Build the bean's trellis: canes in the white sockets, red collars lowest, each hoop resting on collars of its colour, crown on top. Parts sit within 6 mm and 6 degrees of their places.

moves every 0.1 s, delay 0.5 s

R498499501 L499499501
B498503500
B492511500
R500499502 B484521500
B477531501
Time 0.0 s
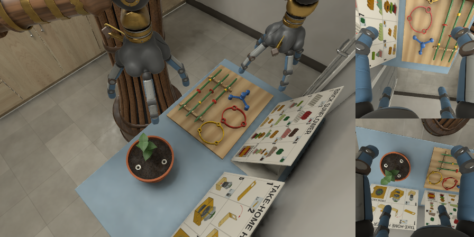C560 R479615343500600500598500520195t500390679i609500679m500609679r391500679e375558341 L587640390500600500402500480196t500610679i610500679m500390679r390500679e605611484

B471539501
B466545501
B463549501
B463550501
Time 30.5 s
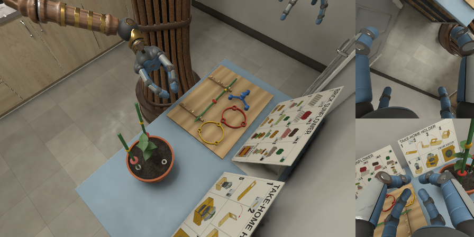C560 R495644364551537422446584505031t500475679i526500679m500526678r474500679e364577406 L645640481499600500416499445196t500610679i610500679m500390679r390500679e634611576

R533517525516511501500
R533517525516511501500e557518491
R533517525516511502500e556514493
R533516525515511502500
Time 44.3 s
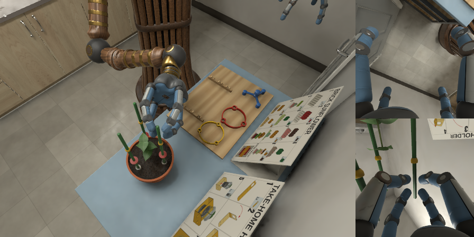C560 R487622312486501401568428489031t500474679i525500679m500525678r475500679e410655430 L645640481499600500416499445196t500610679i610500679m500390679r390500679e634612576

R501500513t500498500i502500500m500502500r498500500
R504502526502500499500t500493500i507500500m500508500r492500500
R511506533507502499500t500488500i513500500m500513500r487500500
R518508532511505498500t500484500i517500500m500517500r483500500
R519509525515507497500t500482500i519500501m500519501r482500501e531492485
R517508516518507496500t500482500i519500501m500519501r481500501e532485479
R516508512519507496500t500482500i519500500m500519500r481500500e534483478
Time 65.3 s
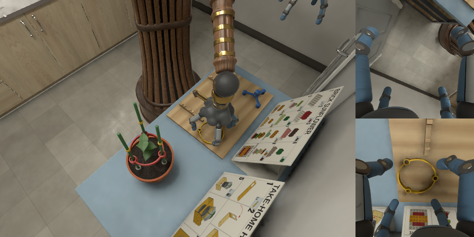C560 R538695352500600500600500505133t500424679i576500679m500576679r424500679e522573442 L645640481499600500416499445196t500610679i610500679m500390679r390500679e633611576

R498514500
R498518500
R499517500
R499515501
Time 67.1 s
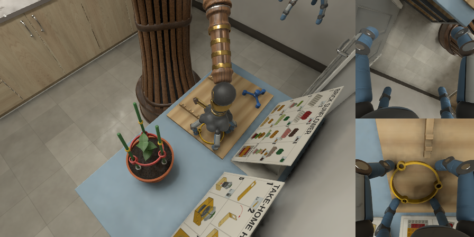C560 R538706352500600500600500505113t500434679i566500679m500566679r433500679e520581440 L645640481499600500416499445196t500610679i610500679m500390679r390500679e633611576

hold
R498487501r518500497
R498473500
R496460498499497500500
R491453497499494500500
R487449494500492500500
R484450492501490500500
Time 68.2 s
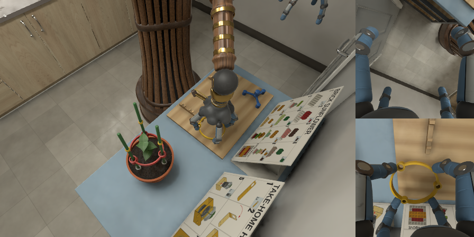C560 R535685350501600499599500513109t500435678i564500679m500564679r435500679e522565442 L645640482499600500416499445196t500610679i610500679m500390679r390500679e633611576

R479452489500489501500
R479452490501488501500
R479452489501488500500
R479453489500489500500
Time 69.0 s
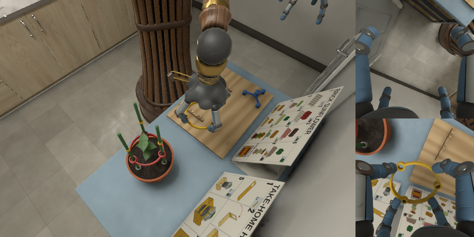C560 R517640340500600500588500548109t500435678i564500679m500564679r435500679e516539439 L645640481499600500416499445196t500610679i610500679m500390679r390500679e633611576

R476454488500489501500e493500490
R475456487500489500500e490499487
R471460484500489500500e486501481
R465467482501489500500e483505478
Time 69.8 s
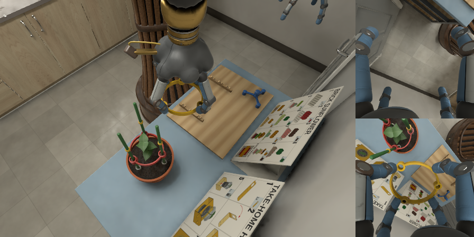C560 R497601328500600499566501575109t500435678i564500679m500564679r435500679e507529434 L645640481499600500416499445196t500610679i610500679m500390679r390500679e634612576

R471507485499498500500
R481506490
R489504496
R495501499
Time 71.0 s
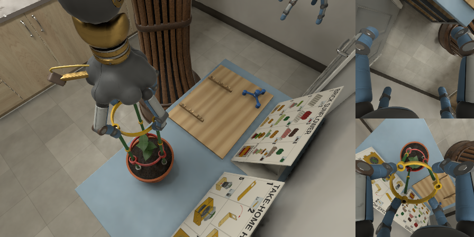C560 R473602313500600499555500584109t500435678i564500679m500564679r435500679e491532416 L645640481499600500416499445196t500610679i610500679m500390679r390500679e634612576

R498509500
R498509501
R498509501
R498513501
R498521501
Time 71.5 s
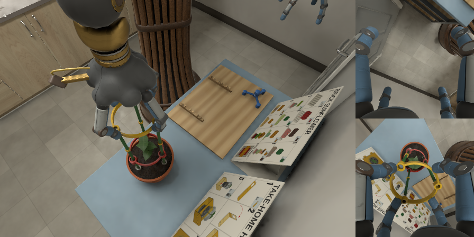C560 R473604313500600500555500584109t500435678i564500679m500564679r435500679e491534416 L645640481499600500416499445196t500610679i610500679m500390679r390500679e634612576

R499530501
R499536502
R499535501
R499530501
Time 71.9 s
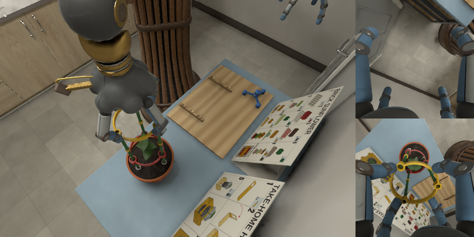C560 R472610313500600501555500584109t500435678i564500679m500564679r435500679e492536415 L645640481499600500416499445196t500610679i610500679m500390679r390500679e634612576

R499522501
R499515502
R499506502
hold
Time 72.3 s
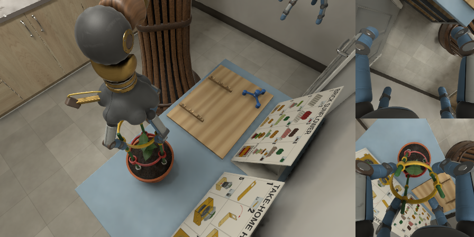C560 R473624313500600501555499584109t500435678i564500679m500564679r435500679e494543414 L645640481499600500416499445196t500610679i610500679m500390679r390500679e634612576

hold
hold
R498499501500500499500t500506500i491500499m499491499r509500499
Rt500499500i499500500m500499500r501500500
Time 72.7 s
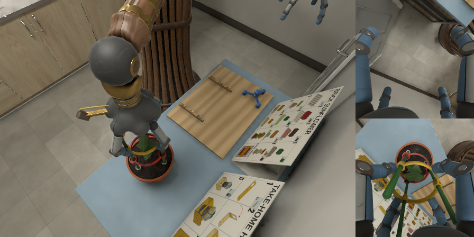C560 R473631313500600501555500584109t500435678i564500679m500564679r435500679e494547414 L645640481499600500416499445196t500610679i610500679m500390679r390500679e634612576

Ri501500500m500501500r499500500
R499500501t500499500i502500500m500502500r499500500
Rt500498500i502500500m500502500r498500500
Rt500497500i502500500m500503500r497500500
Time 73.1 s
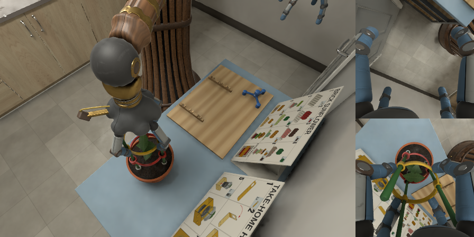C560 R473631313500600500555499584109t500435679i564500679m500564679r435500679e494547414 L645640481499600500416499445196t500610679i610500679m500390679r390500679e634612576

Rt500491500i509500500m500509500r491500500
Ri509500500m500509500
hold
hold
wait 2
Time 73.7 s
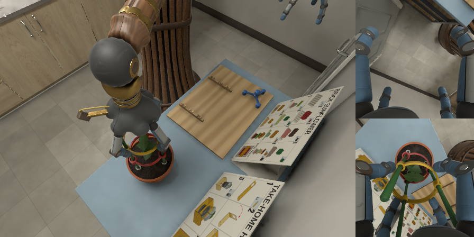C560 R473632313501600500555499584117t500431679i567500679m500567679r432500679e494547414 L645640481499600500416499445196t500610679i610500679m500390679r390500679e634612576

R499492501
R499480501
R499465502
R500453503
R506449507
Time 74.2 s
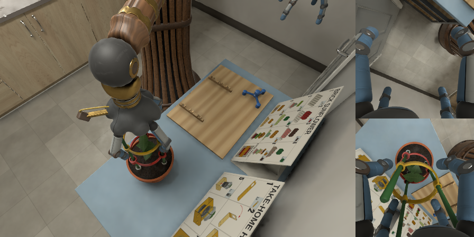C560 R473632313501600500555499584131t500424679i575500679m500575679r425500679e494547414 L645640481499600500416499445196t500610679i610500679m500390679r390500679e634612576

R514451513
R524459519500502500500
R534469526500504500500e518483524
R540481530501505501500e522488528
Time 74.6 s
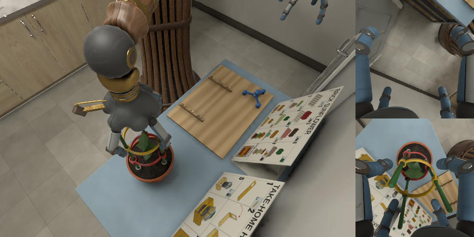C560 R473618313501600500555499584132t500424679i575500679m500575679r425500679e494540415 L645640481499600500416499445196t500610679i610500679m500390679r390500679e634612576

R542490532501505500500
R542499533501505500500
R541505532501506500500
R541511532500506500500
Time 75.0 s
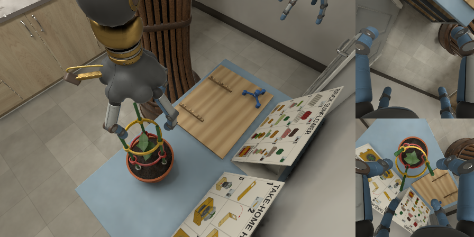C560 R484600321501600500557500582132t500424679i575500679m500575679r425500679e499530424 L645640481499600500416499445196t500610679i610500679m500390679r390500679e634612576

R541515531500506500500
R540519530501506500500
R539523530501506500500
R537527529500506500500
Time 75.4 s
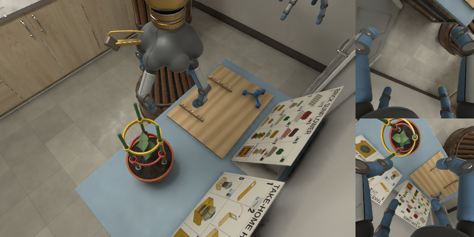C560 R503599334500600500564500577132t500424679i575500679m500575679r425500679e510528439 L645640481499600500416499445196t500610679i610500679m500390679r390500679e634611576

R536528527500506499500
R534531527500506499500
R533532526500506500500
R532534525500506500500
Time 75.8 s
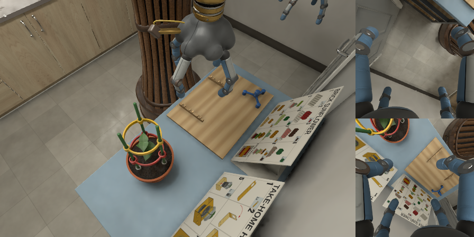C560 R521607348500600500571500570132t500424679i575500679m500575679r425500679e520532452 L645640481499600500416499445196t500610679i610500679m500390679r390500679e634611576

R533535525500506500500
R532535525500506500500
R532535525500506499500
R532534525500505499500
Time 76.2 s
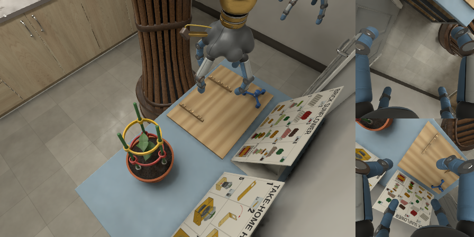C560 R535619358501600500577500564132t500424679i575500679m500575679r425500679e528539463 L645640481499600500416499445196t500610679i610500679m500390679r390500679e634611576

R532534525500505499500
R532535525500506500500
R532535525500506499500
R532534525500506499500
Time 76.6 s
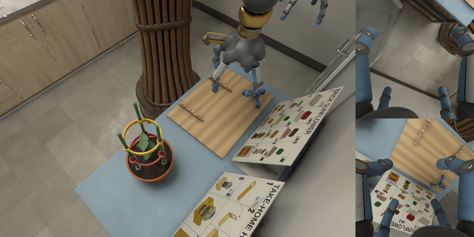C560 R552637370500600500583500555132t500424679i575500679m500575679r425500679e532549471 L645640481499600500416499445196t500610679i610500679m500390679r390500679e634611576

R532534525500506499500
R532535525500506499500
R531535524499506499500
R532535525499506499500
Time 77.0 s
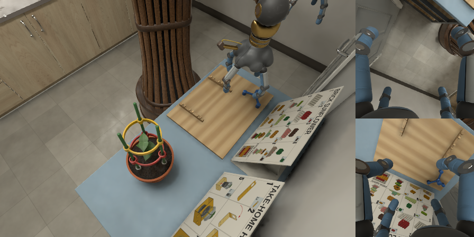C560 R567653380500600500588500548132t500424679i575500679m500575679r425500679e535559477 L645640481499600500416499445196t500610679i610500679m500390679r390500679e634611576

R532535525500506499500
R529532522500505499500
R524528519500503499500
R518521515
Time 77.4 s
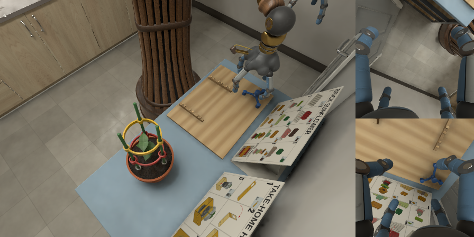C560 R582669391500600500592500539132t500424679i575500679m500575679r425500679e536569481 L645640481499600500416499445196t500610679i610500679m500390679r390500679e634611576

R511514510
R505507505500500499500
R501502503
R499499501
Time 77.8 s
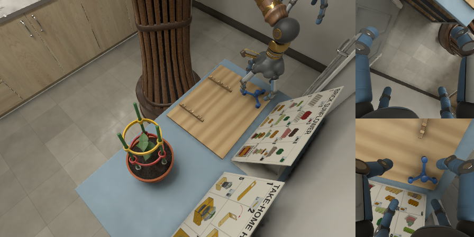C560 R594682400500600500595500532132t500424679i575500679m500575679r425500679e536580481 L645640481499600500416499445196t500610679i610500679m500390679r390500679e634611576

hold
hold
hold
R498501500t500503500i497500500m500497500r503500500
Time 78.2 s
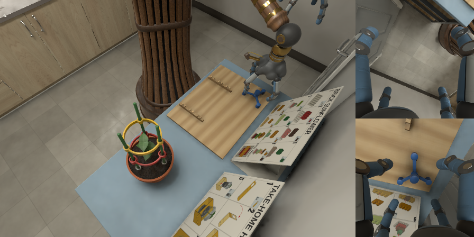C560 R599688403500600500595500531132t500424679i575500679m500575679r425500679e535584480 L645640481499600500416499445196t500610679i610500679m500390679r390500679e634611576

R498504500t500509500i491500500m500492500r509500500
R498506500t500512500i488500500m500488500r512500500
R499506500t500512500i488500500m500488500r512500500
R499507500t500512500i488500500m500488500r512500500
R499507500t500512500i488500500m500488500r512500500
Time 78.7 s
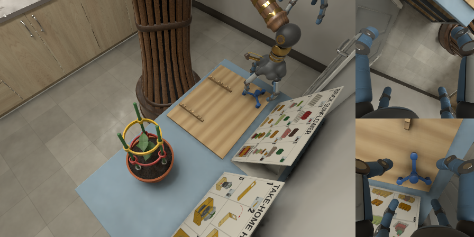C560 R599688403500600500595500531129t500425679i574500679m500574679r426500679e535584480 L645640481499600500416499445196t500610679i610500679m500390679r390500679e634611576

R498507501t500512500i488500500m500488500r512500500
R498507501499501500500t500512500i488500500m500488500r512500500
R499506501t500512500i488500500m500488500r512500500
R499505501500500500500t500512500i488500500m500488500r512500500
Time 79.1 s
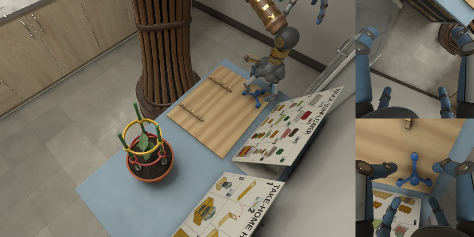C560 R599691403500600500595500532104t500439679i562500679m500562679r438500679e535586478 L645640481499600500416499445196t500610679i610500679m500390679r390500679e634611576

R498505501t500512500i488500500m500488500r512500500
R498505501t500512500i488500500m500488500r512500500
R499503501t500512500i488500500m500488500r512500500
R499502500t500512500i487500500m500487500r513500500
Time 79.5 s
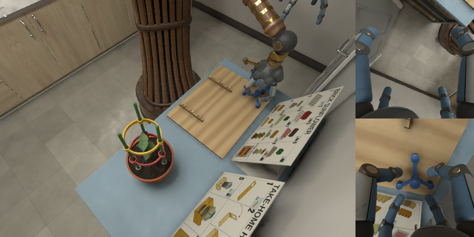C560 R599695403500600500595500531071t500456679i546500679m500546679r454500679e534588477 L645640481499600500416499445196t500610679i610500679m500390679r390500679e634611576

Rt500512500i487500500m500487500r513500500
Rt500511500i487500500m500487500r513500500
Rt500506499i494500499m500493499r506500499
Rt500501499i496500499r506500499
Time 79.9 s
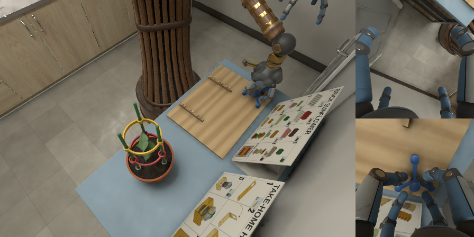C560 R599697403500600500595500531046t500469679i534500679m500534679r466500679e534590476 L645640481499600500416499445196t500610679i610500679m500390679r390500679e634611576

Rt500506497i491500495m500491495r507500496
R498499501t500511494i484500491m500484491r514500492
hold
hold
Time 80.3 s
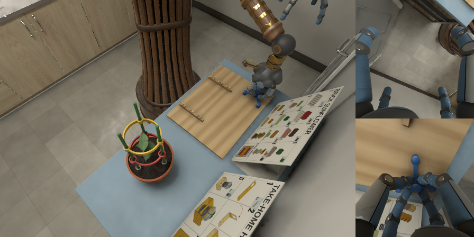C560 R599698402500600500595500531023t500480680i522500680m500523680r479500680e533590476 L645640481499600500416499445196t500610679i610500679m500390679r390500679e634611576

Rr511500494
Rm501485492
R498492501
R498480501
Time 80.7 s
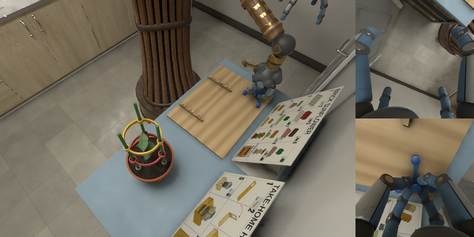C560 R599698402500600500595500531020t500481679i521500679m500521679r481499678e533590476 L645640481499600500416499445196t500610679i610500679m500390679r390500679e634611576

R494467498
R487457493500502500500
R479455487500504500500t500511494i484500491m501484491r512500493
R472458482500506501500t500512493i482500490m501482490r514500492
R468462478500508501500t500513493i480500489m502480489r516500491
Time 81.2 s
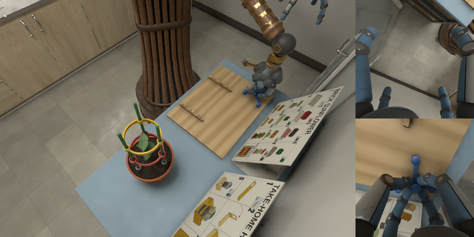C560 R599694402500600500595500531020t500481679i521500679m500521679r481500678e534588477 L645640481499600500416499445196t500610679i610500679m500390679r390500679e634611576

R465464476500508501500t500514492i480500488m502479488r517500490
R464466476500508501500
R464467476500508501500
R464466476500508500500
